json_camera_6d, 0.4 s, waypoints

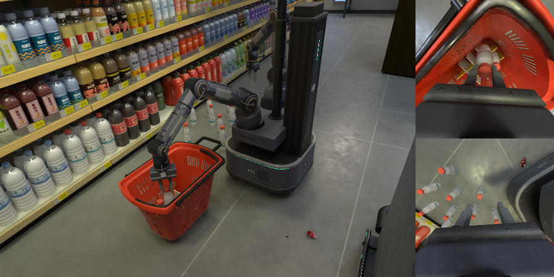R 323 -433 2025, 8 85 53, 38 46 -80, 58. L -187 230 1292, 8 85 53, -99 15 -8, 30. Base. Camera 1198, -8 -85 -52
{"right": {"position": [0.323, -0.433, 2.025], "rotation": [0.920, -0.268, 0.285, 0.382, 0.461, -0.801], "gripper": 0.058}, "left": {"position": [-0.187, 0.230, 1.292], "rotation": [0.146, 0.512, -0.846, -0.986, 0.148, -0.080], "gripper": 0.030}, "base": [0.000, 0.000, 0.000]}

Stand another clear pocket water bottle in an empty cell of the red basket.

{"right": {"position": [0.323, -0.433, 2.026], "rotation": [0.921, -0.267, 0.285, 0.382, 0.461, -0.801], "gripper": 0.058}, "left": {"position": [-0.182, 0.293, 1.331], "rotation": [0.144, 0.508, -0.849, -0.986, 0.141, -0.083], "gripper": 0.024}, "base": [0.000, 0.000, 0.000]}
